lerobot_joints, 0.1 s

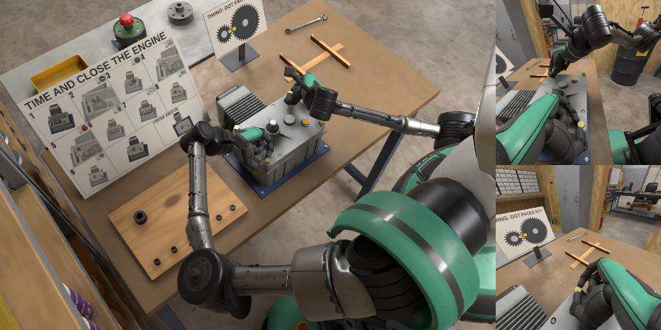R joints 20 13 -43 100 -23 -91 119, 519 -96 1007, 53 21 -82, 37 -93 0, 1, tips 18 35 106, 18 59 108, 7 44 66, -10 42 59, -22 40 54. L joints 44 41 -58 83 106 -73 -33, 394 90 1005, -53 -21 -82, -36 93 0, 2, tips 18 -34 106, 18 -59 109, 6 -45 63, -10 -42 56, -22 -42 51. Torso joints 436. Base. Camera 5 471 1926, 39 -32 -87, -63 -78 0
{"right_j1.pos": 20.3, "right_j2.pos": 13.3, "right_j3.pos": -42.8, "right_j4.pos": 100.2, "right_j5.pos": -23.1, "right_j6.pos": -90.6, "right_j7.pos": 118.8, "right_grip.pos": 1, "right_thumb_x.pos": 18.1, "right_thumb_y.pos": 35.3, "right_thumb_z.pos": 105.9, "right_index_x.pos": 18.2, "right_index_y.pos": 59.3, "right_index_z.pos": 107.6, "right_middle_x.pos": 6.8, "right_middle_y.pos": 44.1, "right_middle_z.pos": 65.7, "right_ring_x.pos": -10.0, "right_ring_y.pos": 41.9, "right_ring_z.pos": 59.0, "right_little_x.pos": -21.7, "right_little_y.pos": 40.1, "right_little_z.pos": 53.8, "left_j1.pos": 44.1, "left_j2.pos": 41.0, "left_j3.pos": -57.7, "left_j4.pos": 83.4, "left_j5.pos": 106.1, "left_j6.pos": -72.7, "left_j7.pos": -32.7, "left_grip.pos": 3, "left_thumb_x.pos": 18.3, "left_thumb_y.pos": -34.3, "left_thumb_z.pos": 106.1, "left_index_x.pos": 18.1, "left_index_y.pos": -58.9, "left_index_z.pos": 108.7, "left_middle_x.pos": 6.2, "left_middle_y.pos": -44.7, "left_middle_z.pos": 63.1, "left_ring_x.pos": -10.5, "left_ring_y.pos": -42.5, "left_ring_z.pos": 56.2, "left_little_x.pos": -21.9, "left_little_y.pos": -41.6, "left_little_z.pos": 50.9, "t1.pos": 436.0, "forward.pos": 0.0, "left.pos": 0.0, "turn_left.pos": 0.0}

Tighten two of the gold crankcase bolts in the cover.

{"right_j1.pos": 21.2, "right_j2.pos": 13.0, "right_j3.pos": -43.8, "right_j4.pos": 99.2, "right_j5.pos": -23.6, "right_j6.pos": -92.0, "right_j7.pos": 120.6, "right_grip.pos": 2, "right_thumb_x.pos": 19.1, "right_thumb_y.pos": 34.3, "right_thumb_z.pos": 105.8, "right_index_x.pos": 19.3, "right_index_y.pos": 60.8, "right_index_z.pos": 107.6, "right_middle_x.pos": 6.8, "right_middle_y.pos": 44.1, "right_middle_z.pos": 66.3, "right_ring_x.pos": -9.9, "right_ring_y.pos": 41.4, "right_ring_z.pos": 58.9, "right_little_x.pos": -21.4, "right_little_y.pos": 40.1, "right_little_z.pos": 54.2, "left_j1.pos": 44.3, "left_j2.pos": 40.7, "left_j3.pos": -57.9, "left_j4.pos": 83.0, "left_j5.pos": 106.0, "left_j6.pos": -73.7, "left_j7.pos": -33.6, "left_grip.pos": 4, "left_thumb_x.pos": 18.3, "left_thumb_y.pos": -32.8, "left_thumb_z.pos": 106.1, "left_index_x.pos": 18.0, "left_index_y.pos": -60.5, "left_index_z.pos": 108.7, "left_middle_x.pos": 6.3, "left_middle_y.pos": -44.7, "left_middle_z.pos": 63.1, "left_ring_x.pos": -10.7, "left_ring_y.pos": -42.7, "left_ring_z.pos": 55.9, "left_little_x.pos": -21.4, "left_little_y.pos": -41.1, "left_little_z.pos": 51.2, "t1.pos": 436.0, "forward.pos": 0.1, "left.pos": 0.1, "turn_left.pos": 0.0}
